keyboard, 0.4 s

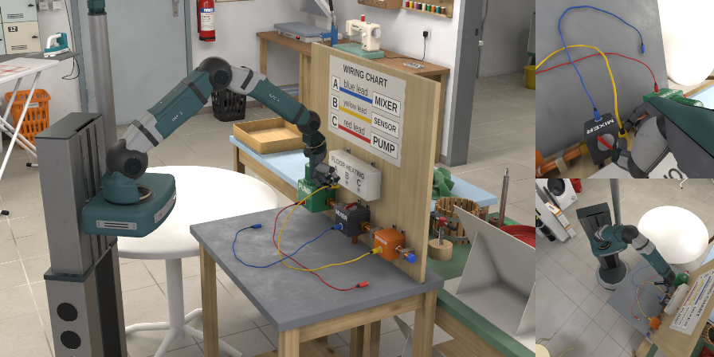R 211 837 2095, 71 66 -24, -43 68 59, 3, tips 18 33 106, 19 58 108, 6 45 63. Base. Camera 1857, 0 36 93, 100 1 0

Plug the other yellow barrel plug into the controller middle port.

> d1 w1 x3
